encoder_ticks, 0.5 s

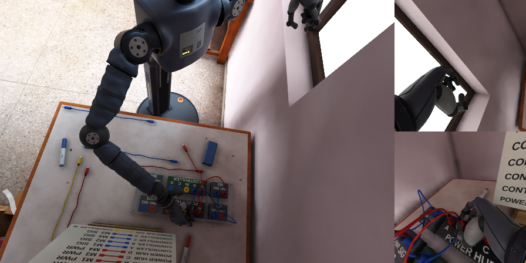R joints 43 56 -71 73 33 -7 102, 648 -350 54, 40 63 -67, 85 -53 0, 3, tips 19 34 107, 19 58 108, 6 46 63, -10 43 56, -22 42 51. L joints 13 124 43 136 93 -65 72, 386 213 587, 50 0 -87, -87 0 -50, 12, tips 17 -28 106, 17 -66 108, 6 -43 74, -10 -40 66, -21 -39 60. Torso joints 770. Base. Camera 552 -450 1044, -19 34 -92, 62 77 16
2537,2687,1242,2881,2428,1971,3204,3,19,34,107,19,58,108,6,46,63,-10,43,56,-22,42,51,2197,3463,2542,3599,3107,1303,2867,12,17,-28,106,17,-66,108,6,-43,74,-10,-40,66,-21,-39,60,770,0,0,2048

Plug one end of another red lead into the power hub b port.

2526,2680,1247,2872,2423,1974,3202,0,20,52,96,22,40,96,6,46,63,-10,43,56,-22,42,51,2195,3466,2542,3597,3107,1305,2867,12,17,-28,106,17,-66,108,6,-43,74,-10,-40,67,-21,-39,60,769,0,0,2048
